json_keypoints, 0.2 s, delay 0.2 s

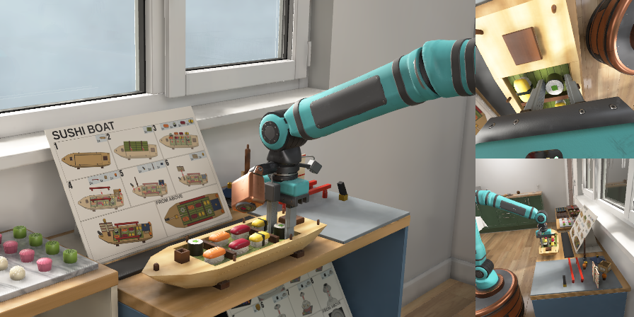R 609 54 55, 0 0 -100, -99 -11 0, 38. Camera -448 1062 596, 74 -62 -25, -64 -77 2
{"arm": {"points": [608.9, 53.9, 174.9, 637.3, 57.1, 54.9, 579.9, 50.9, 55.0]}}

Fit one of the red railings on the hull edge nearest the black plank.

{"arm": {"points": [609.7, 43.0, 201.6, 638.1, 46.3, 81.5, 580.7, 40.1, 81.6]}}
